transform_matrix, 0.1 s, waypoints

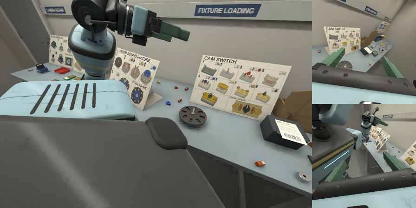R 350 -50 376, -45 87 -18, 86 48 19, 110. L 324 408 420, 94 -19 -29, -13 -97 20, 110. Base. Head 68 39. Camera 137 78 480, 28 72 -63, 93 -37 0
right matrix: -0.249 0.858 -0.450 0.350 0.071 0.480 0.875 -0.050 0.966 0.186 -0.180 0.376; gripper: 0.110
left matrix: 0.317 -0.134 0.939 0.324 0.149 -0.971 -0.189 0.408 0.937 0.199 -0.288 0.420; gripper: 0.110
base: 0.000 0.000 0.000
head: 1.196 0.687

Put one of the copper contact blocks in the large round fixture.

right matrix: -0.249 0.858 -0.449 0.350 0.072 0.479 0.875 -0.049 0.966 0.186 -0.181 0.376
left matrix: 0.318 -0.133 0.939 0.324 0.149 -0.971 -0.188 0.408 0.936 0.200 -0.289 0.420
base: 0.044 -0.016 0.181
